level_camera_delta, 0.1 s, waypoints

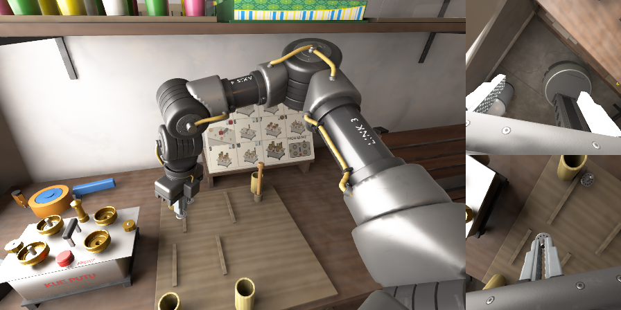R -134 406 402, -14 98 10, 53 -1 85, 7. L -502 260 -57, 0 100 0, 76 0 65, 110. Base. Head -34 32. Camera 541, 0 53 85, 100 0 0

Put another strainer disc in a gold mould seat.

R456474471499488501493 L500500500500501500500 B500500500 E503501
